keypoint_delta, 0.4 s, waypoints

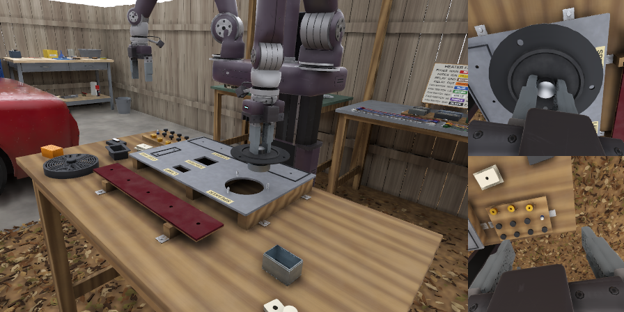R -373 145 1273, 0 100 0, -73 0 68, 94. L 79 248 734, 0 100 0, -89 0 -46, 25. Base. Camera 413, 2 35 94, 100 -5 0

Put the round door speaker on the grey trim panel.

R500500501500500499500500499 L466541510513501499487501502 B500500500
